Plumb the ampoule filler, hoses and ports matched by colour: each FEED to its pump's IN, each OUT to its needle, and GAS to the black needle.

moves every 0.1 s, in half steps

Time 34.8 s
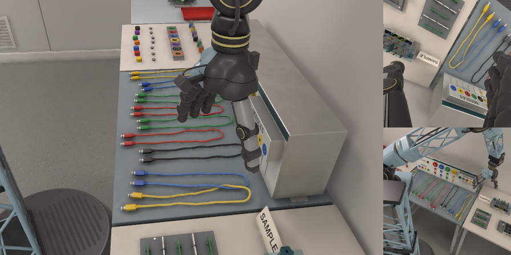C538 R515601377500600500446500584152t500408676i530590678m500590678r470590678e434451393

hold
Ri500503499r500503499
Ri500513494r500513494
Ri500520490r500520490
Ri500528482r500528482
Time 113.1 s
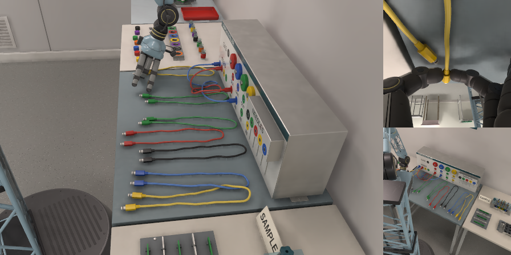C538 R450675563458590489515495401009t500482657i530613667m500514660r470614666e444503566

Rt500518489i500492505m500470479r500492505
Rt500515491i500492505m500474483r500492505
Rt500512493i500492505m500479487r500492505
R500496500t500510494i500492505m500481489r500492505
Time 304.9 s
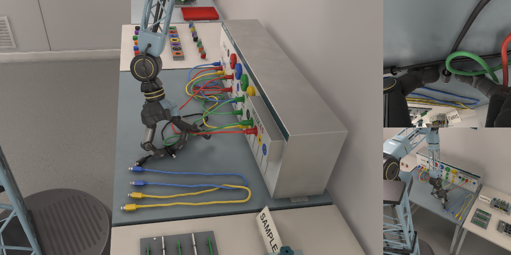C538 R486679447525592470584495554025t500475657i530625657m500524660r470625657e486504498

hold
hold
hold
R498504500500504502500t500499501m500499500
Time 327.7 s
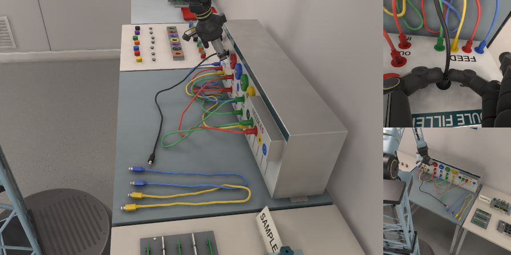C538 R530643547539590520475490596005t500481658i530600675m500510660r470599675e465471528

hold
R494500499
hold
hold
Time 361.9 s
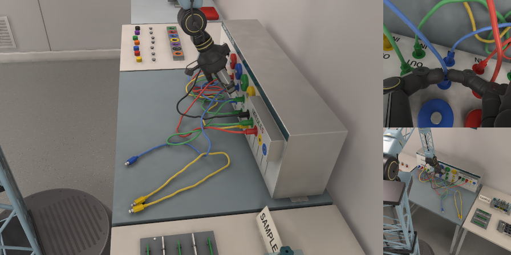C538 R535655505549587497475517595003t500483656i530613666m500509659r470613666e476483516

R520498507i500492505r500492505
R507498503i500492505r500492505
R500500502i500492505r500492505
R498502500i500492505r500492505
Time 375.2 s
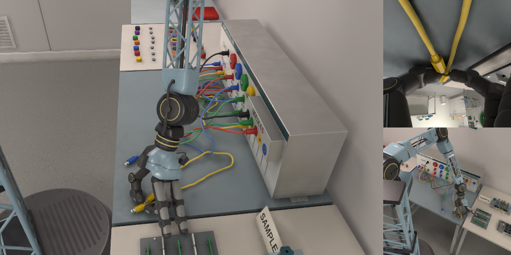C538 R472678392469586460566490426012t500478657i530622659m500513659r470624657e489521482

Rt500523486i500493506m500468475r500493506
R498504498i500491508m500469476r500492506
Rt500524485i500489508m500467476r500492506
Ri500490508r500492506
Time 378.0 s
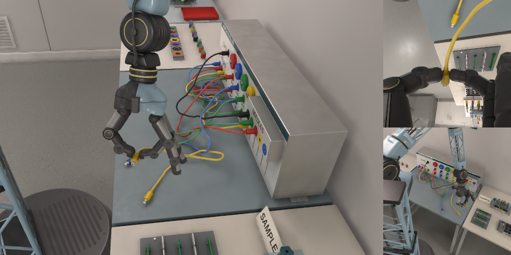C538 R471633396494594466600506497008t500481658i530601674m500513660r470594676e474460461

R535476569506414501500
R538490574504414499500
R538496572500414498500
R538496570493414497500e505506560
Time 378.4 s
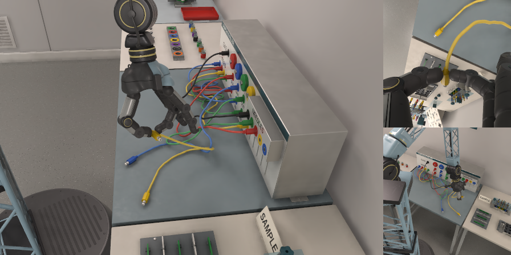C538 R479629410512595471585506553008t500481658i530601674m500513660r470594676e471453466

R538496574489416496500e510518588
R538496574485418495500e511528604
R539498576480420493500e508530596
R541496576478424492500e503530591
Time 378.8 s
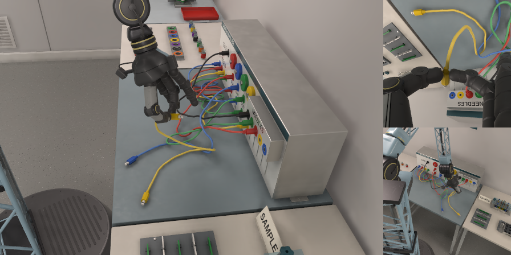C538 R489628428534591477529513595008t500481658i530601674m500513660r470594676e473458486

R546500581474428491500e501532591
R556506591471428489500e498532578
R566520591476442490500e500538567
R576538581484468493500e502548567
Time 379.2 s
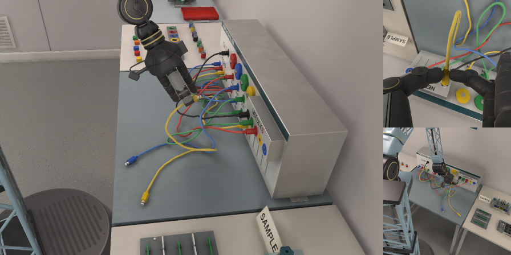C538 R501630447551584483481531593008t500481658i530601674m500513660r470594676e473465503

R582558568493488497500
R586572557
R582576546
R574572537
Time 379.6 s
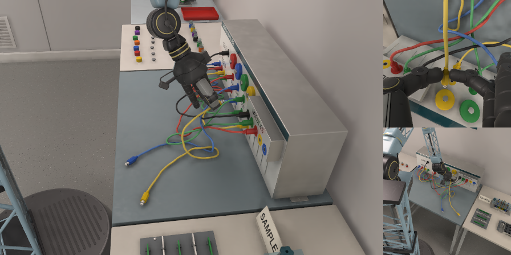C538 R520645460552583483476534591008t500481658i530601674m500513660r470594676e475479514

R560558527
R543542521t500525483m500463470e510544508
R525524512e506524501
R509510504e504510497
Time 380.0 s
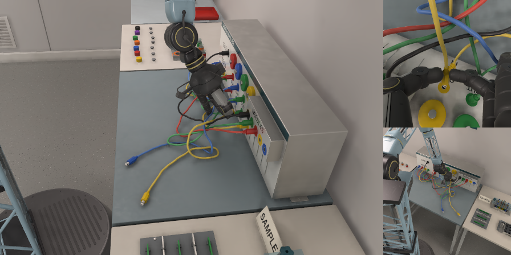C538 R530655465552583483476534591008t500482658i530601674m500513661r470594676e477489516

Rt500524484m500464472r500499500e502502498
Rt500521486i500504497m500467476r500496502
Rt500519489i500502499m500472481r500492503
Rt500515491m500476485
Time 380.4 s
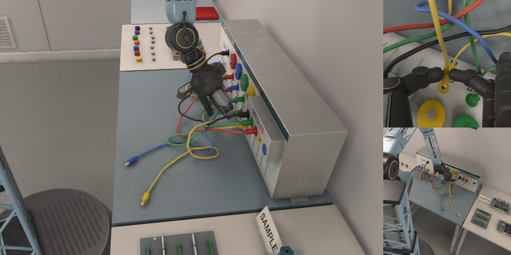C538 R530655465552583483476534591008t500482659i530600675m500513661r470591678e478489516

Rt500514492i500505497m500479487r500498501
Ri500505497r500503499
Ri500504497r500505498
hold
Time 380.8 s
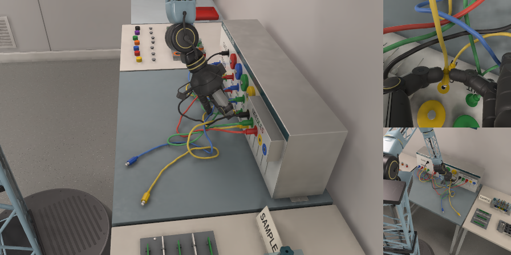C538 R530655465553583483476534591008t500482659i530604673m500513662r470590678e478489516

Ri500503498r500504498
hold
hold
hold
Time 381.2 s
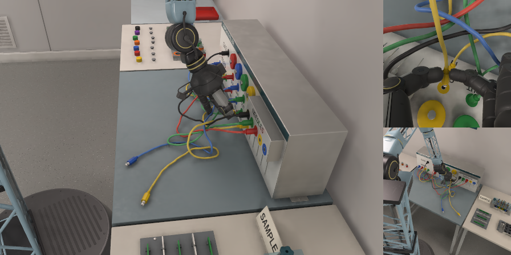C538 R530655465552583483476534591008t500482659i530604673m500513662r470594676e478489516

R481494497
R461484497
R443462499
R433442502e478444510
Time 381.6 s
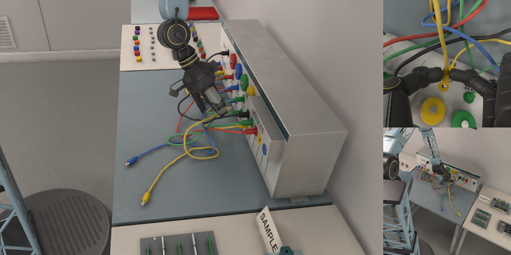C538 R523650465553583483476534591008t500482659i530605672m500513662r470594676e476485518

R430428509t500515491i500503498m500477485e468428516
R430422519498498502500t500517489m500473482e461420518
R430434538498486511500t500520488m500470479e458420516
R426454552495470519500t500522485m500467475e461426507
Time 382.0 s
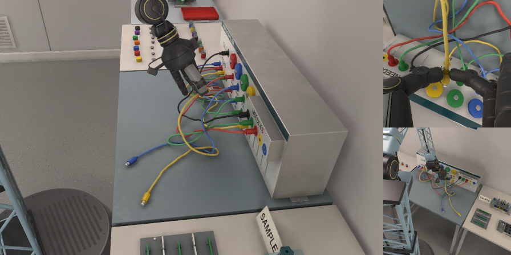C538 R507635470551585485471533590008t500482659i530605672m500513662r470594676e468468521

R427482565497454529500t500524484m500464472e472442493
R432508574498444535500t500526481m500461467e489456474
R437520577500436535500
R443522574504432534500
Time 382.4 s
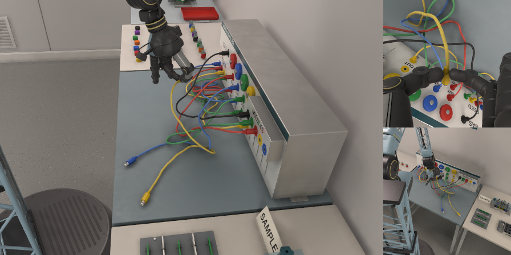C538 R491635485534594500432524569008t500482659i530605672m500513662r470594676e464459518

R447520567510432531500
R452520558513436526500
R457518553516440521500
R464518547515448515500
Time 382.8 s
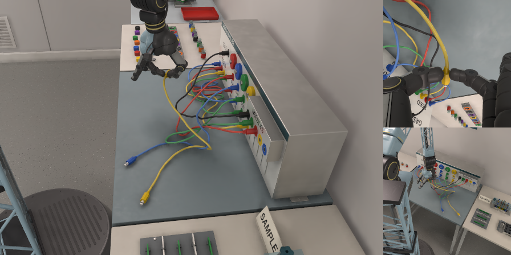C538 R480639499511598518405505530008t500482659i530605672m500513662r470594676e469457501

R467518543517456513500e532518400
R469520542516460511500e531526396
R472524538518460509500e532538400
R475538539522456508500e535558436
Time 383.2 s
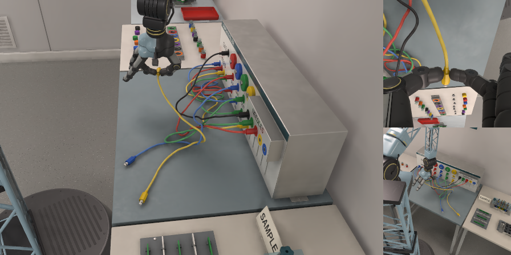C538 R472643509495595530400496498008t500482659i530605672m500513662r470594676e475462483

R475554541524454508500e533574502
R479570539523458506500e532592541
R486586533523464504500
R492596524519474503500
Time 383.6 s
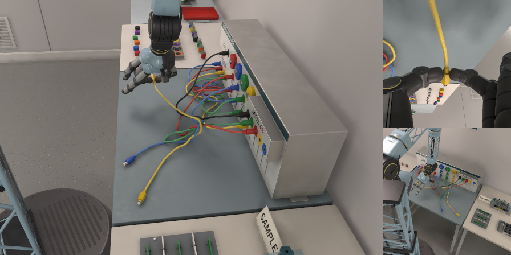C538 R468658518480588542406495466008t500482659i530605672m500513662r470594676e483481486

R498598513510486500500
R500586510502496500500
R499562506
R500536502
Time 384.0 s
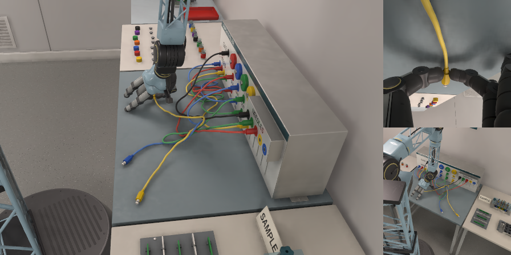C538 R468675520475586544409494460008t500482659i530608670m500513662r470594676e487500489

R498524498
hold
R495516497
hold
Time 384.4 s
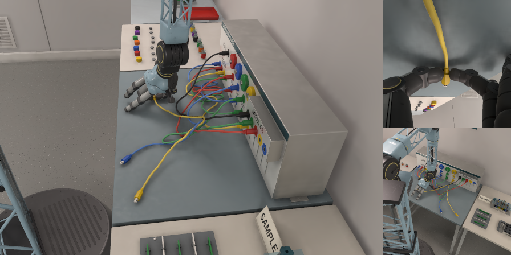C538 R467676521472587541410491457008t500482659i530609670m500513662r470594676e486501496

Rt500524483i500498501m500464471
R500516492t500511493i500501500m500481489
Rt500499500m500499500
R500518492m500501500
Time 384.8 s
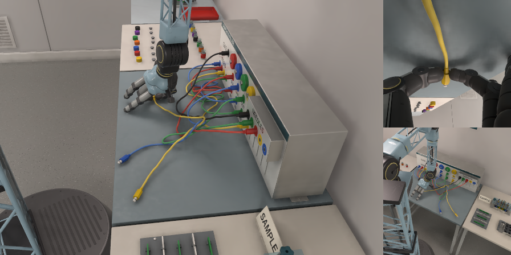C538 R467677520472587540410491458008t500482659i530612667m500513662r470594676e486501496

R501514494t500499500i500494504
Rt500499500i500496503m500501500
Rt500497500m500502500
Rt500495500i500501500m500506500r500506497
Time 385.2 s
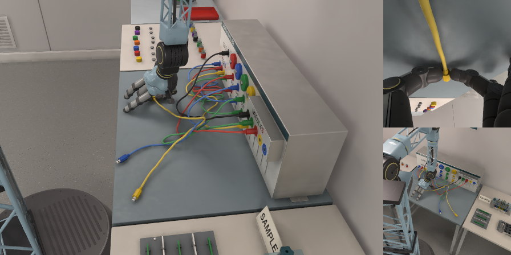C538 R467677520472587540410491458011t500480659i530614666m500514662r470594676e486501495

Rt500493499i500504497m500508499r500518491
Rt500496499m500506498r500520489
Ri500503498r500519488
Ri500504497r500513490
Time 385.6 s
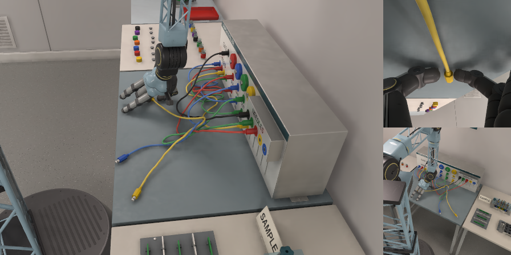C538 R467678520474587542409491460022t500476658i530619662m500521660r470614666e486502492

Ri500504496r500510492
R500506498i500505496r500506494
Ri500505495r500504497
Ri500504496
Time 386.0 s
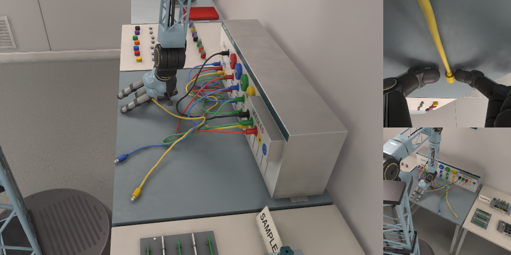C538 R467678520475587543409494460023t500476657i530626656m500522660r470623658e487503490

hold
hold
Rt500498502
hold
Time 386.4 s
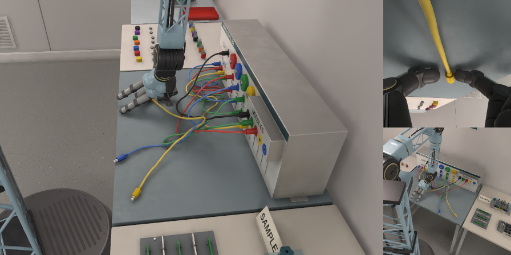C538 R467678520476587544408495460022t500476657i530628653m500522660r470625657e487503488

R500504498502498500500
R496504503502482500500
R493504507502470500500t500498503i500499501
R492512510500478500500
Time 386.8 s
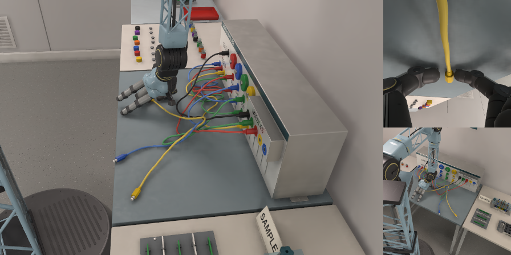C538 R466678521471586542414496450023t500476657i530629652m500522660r470624657e486503494

R495516505i500498502
Ri500497503
R496516501t500497504
Ri500496504
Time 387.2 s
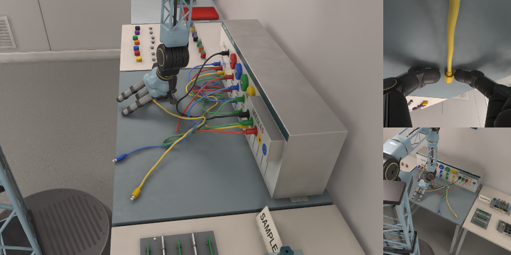C538 R466679521470586541415496447022t500477656i530630651m500522660r470624657e486503496

Rt500498503i500494506
R494516501t500501501m500494498r500499501
R492514501500496502500t500509497i500492507m500481491r500496503
R490514500500494500500t500517492i500493507m500470481r500493506
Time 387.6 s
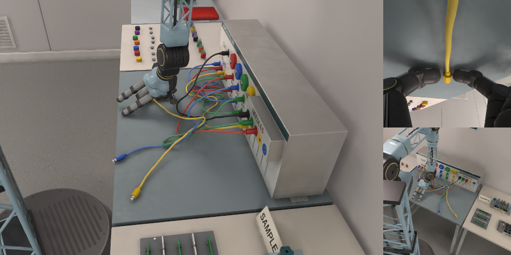C538 R466679521470587540416495446014t500479655i530630652m500516657r470623658e486503497

R490512500502496500500t500521489m500469478r500493506
Rt500520491i500492507m500471480r500492506
Rt500521490i500492507m500470479r500492506
Rt500521489i500492507m500468477r500492506
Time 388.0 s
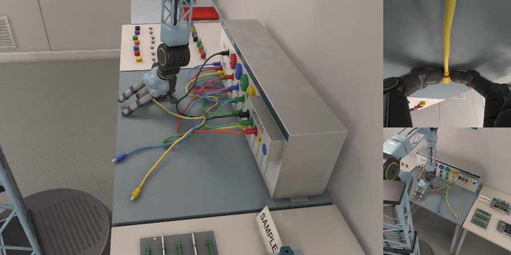C538 R465679521468587538417494445010t500481655i530628653m500515658r470614666e485503499

Rt500522489r500492505
Rr500493505
Rr500496502
Rt500521488m500467476r500496502
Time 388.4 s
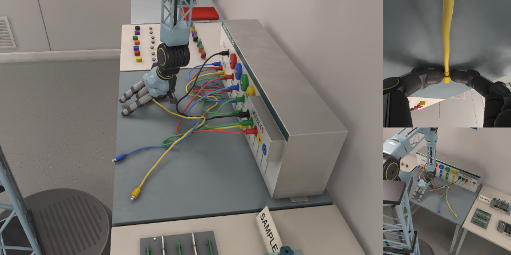C538 R465679521468587539417494445010t500482655i530628654m500515658r470607671e485503499

R496514499r500501499
hold
hold
hold
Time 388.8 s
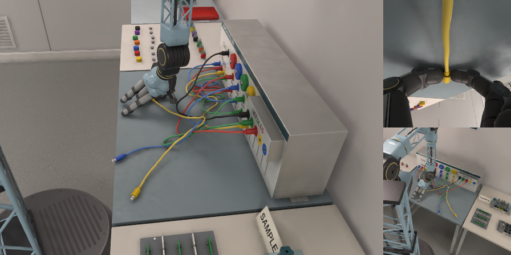C538 R465679521468587539417494445010t500482655i530628654m500515658r470603673e485503499

R496508499
R496502499
R496490501
R498482500i500493506m500467474
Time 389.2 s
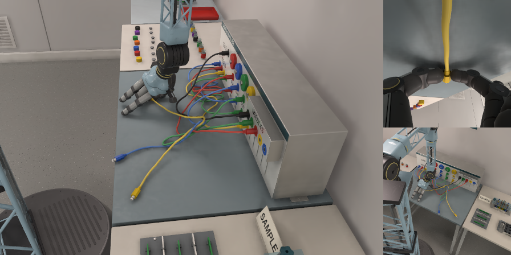C538 R464677521468586539417494444010t500483656i530623658m500515659r470603673e485502499

R500484500i500493506
Rt500518489i500492506m500470478r500503498
Rt500515492i500492506m500474483r500501500
Rt500511494i500492506m500479487r500499500
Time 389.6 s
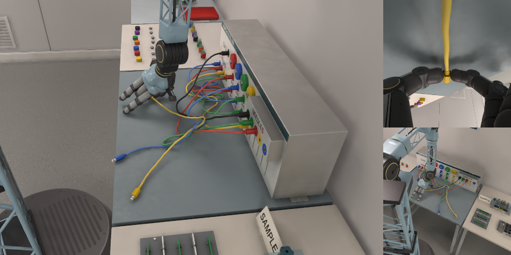C538 R464676521469586540417495445009t500482656i530616664m500515659r470603674e485500497

R500496500i500492505m500480488r500502499
R500478502t500513492i500492505m500477485r500501499e499478492
R499452504t500515491i500492505m500474482r500499500
R495422507i500492505r500500499
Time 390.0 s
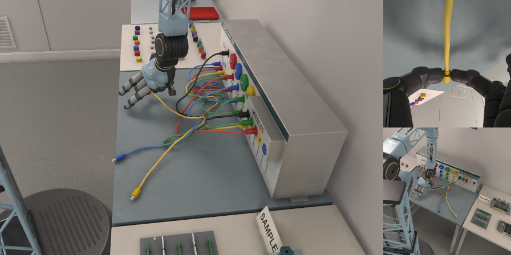C538 R464668522469586540417496445010t500482656i530607669m500515659r470602674e485495496

R494402511500502500500t500512493i500492505m500479486r500496502
R492392512494508499500t500510494i500492504m500482489r500494503
R494392509490516500500t500513492i500491504m500477485r500494503
R506396499483528497500t500515491i500492504m500474482r500497501
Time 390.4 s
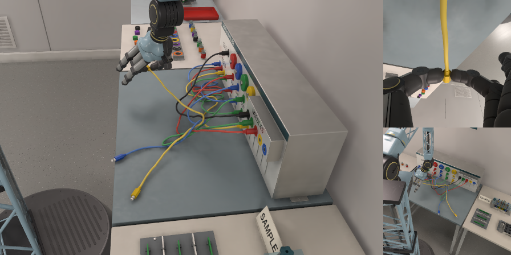C538 R463645523474589538412494453010t500482656i530597675m500515659r470597676e477471500

R519404482475540495500t500518489m500471479r500499500
R536420463472552493500t500520487i500498501m500468475r500499500
R560448440470564489500t500521486m500466474r500498501
R568474428473566487500t500523486m500464473
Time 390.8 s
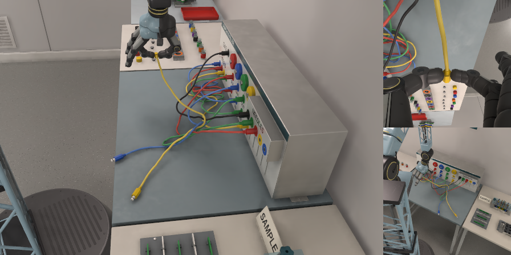C538 R474630513494597525400495496009t500483657i530594676m500515660r470595676e464450502

R556490441481554487500e486480503
R542498453485544486500e486496531
R539498460487540486500e483502552
R541498460487540486500
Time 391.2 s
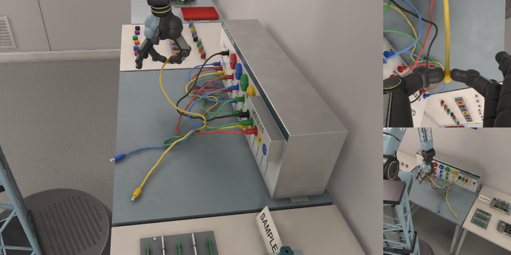C538 R484629503510599514405506530009t500483657i530594676m500516661r470594677e461447506

R546498453491544483500
R551498448492550479500
R556498443491554475500
R567498433494562469500
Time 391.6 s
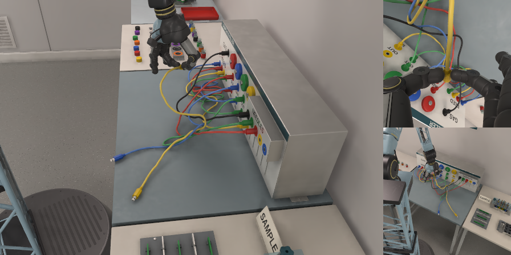C538 R496628490528596501426521564009t500483657i530594676m500516661r470594677e458451520

R577502422497566464500
R586516419501562461500
R588536425503554463500
R584562437503538471500
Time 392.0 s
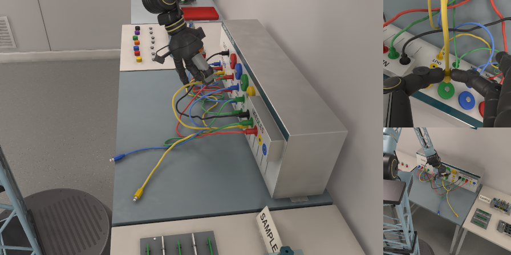C538 R514633473548586486467533589009t500483658i530594676m500516661r470594677e461468532

R577582453503524481500
R567590465502510489500
R554584476e541592478
R538566485e529568480
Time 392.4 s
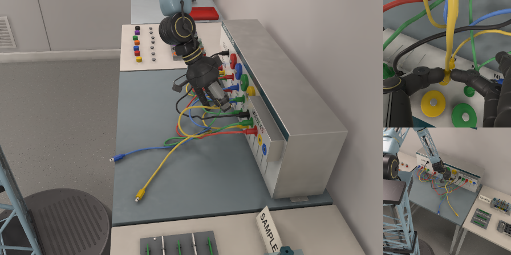C538 R528651466553583483476533591009t500483657i530594676m500516661r470594677e471490530

R523544492e515546493
R509522496e507524497
Rt500521485m500465473r500499500e502508500
R500500500500500500500t500518488i500496502m500469478r500497501
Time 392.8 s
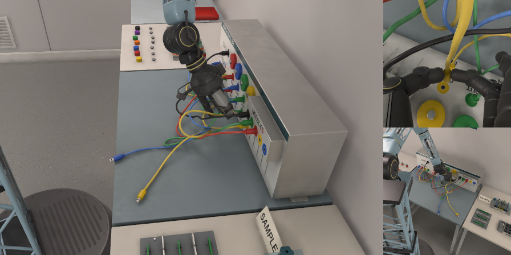C538 R530655465553583483476534591009t500483657i530594676m500516661r470594677e473496529

Rt500515490i500492503m500474482r500494502
Rt500512493m500479487r500494502
R500502500t500510494i500498501m500481488r500498501
Ri500504499r500502499
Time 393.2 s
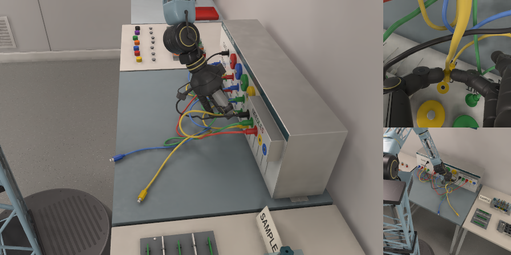C538 R530655465553583483476534591009t500483658i530587679m500515661r470588679e473496529

R500500500i500505498r500504498
hold
Ri500503499r500503499
hold
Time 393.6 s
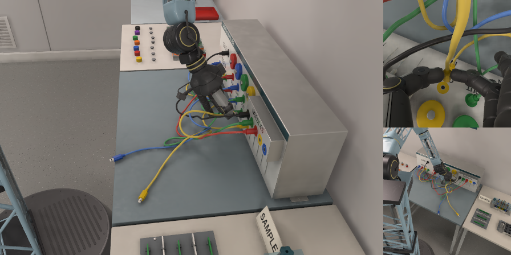C538 R530655465553583483476534591009t500483658i530593677m500515661r470593677e473496529

hold
hold
hold
hold
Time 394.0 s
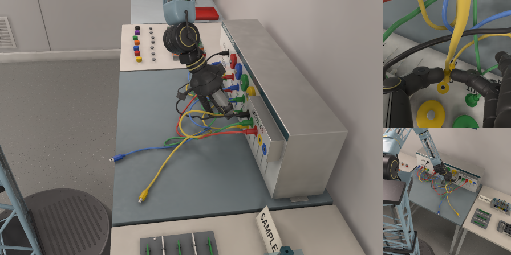C538 R530655465553583483476534591009t500483658i530594677m500515661r470594677e473496529

hold
hold
hold
hold
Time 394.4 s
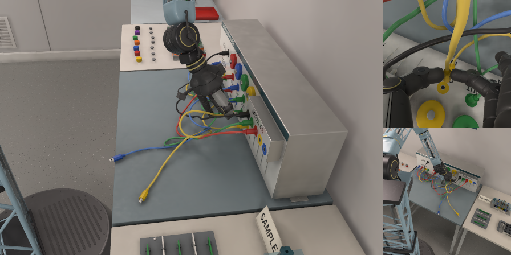C538 R530655465553583483476534591009t500483658i530594677m500515661r470594677e473496529

hold
hold
hold
hold
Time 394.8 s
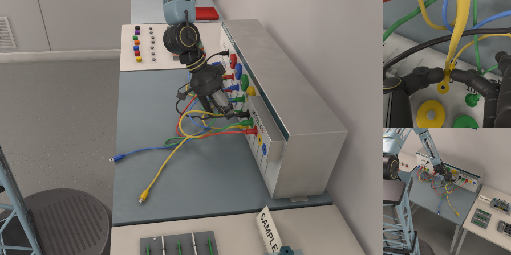C538 R530655465553583483476534591009t500483658i530594677m500515661r470594677e473496529

hold
hold
hold
hold
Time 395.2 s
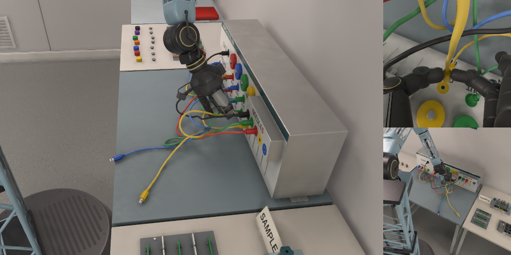C538 R530655465553583483476534591009t500483658i530594677m500515661r470594677e473496529

R518498501499502504500
R537496501499502506500
R543496502499502504500t500512493i500501499m500479487r500501500
R535498502t500511493m500481488
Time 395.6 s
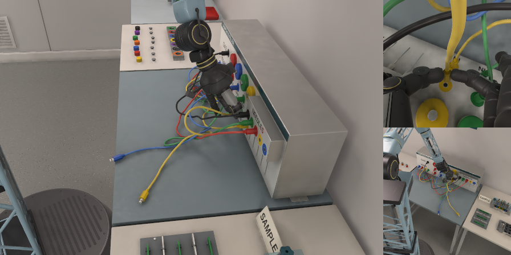C538 R537655466550585482476534591009t500483658i530594677m500515661r470595676e474494526

R525498505t500513493m500478487
R519500503t500515491m500475484r500499500
R514500499t500517490m500471481
R514498499t500520487m500468477
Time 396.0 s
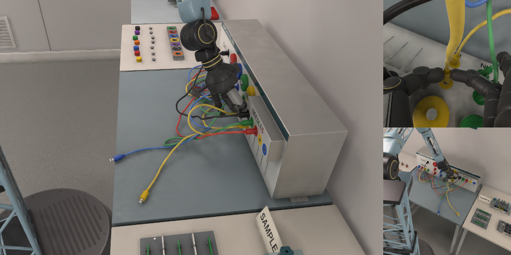C538 R540654466550585482475534591009t500483658i530596676m500516661r470598675e475494524

R516496501t500522486m500465474
R521498502t500524484m500462470
R525498503
R529498503
